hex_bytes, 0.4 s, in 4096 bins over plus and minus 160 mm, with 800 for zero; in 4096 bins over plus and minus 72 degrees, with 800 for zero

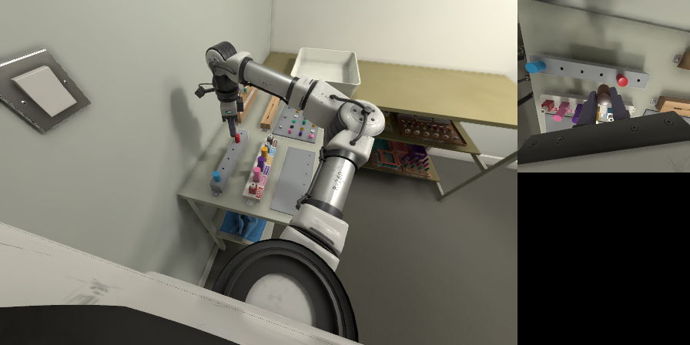R -94 398 503, 0 100 0, -12 0 99, 23. Camera 543, 0 79 61, 100 0 0

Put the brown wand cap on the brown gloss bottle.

4D58947757FB8062F7D3B
